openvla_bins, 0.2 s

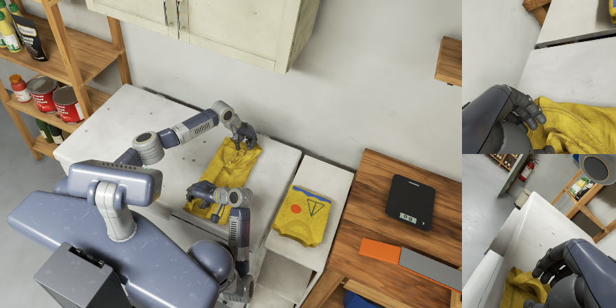R -132 184 1365, -32 47 82, -80 -60 3, 30, tips 15 25 124, 21 69 125, 4 69 125, -12 69 121, -28 71 110. L 55 -29 1511, -12 64 75, -95 15 -28, 30, tips 15 -24 124, 21 -69 125, 4 -69 125, -13 -69 122, -27 -71 109. Base. Camera 1211, 5 -63 -77

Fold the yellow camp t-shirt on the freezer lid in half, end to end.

133 130 126 125 132 126 79 128 128 128 128 128 128 128 128 128 128 128 128 128 128 128 123 117 114 131 137 121 78 128 128 128 128 128 128 128 128 128 128 128 128 128 128 128 128 128 128
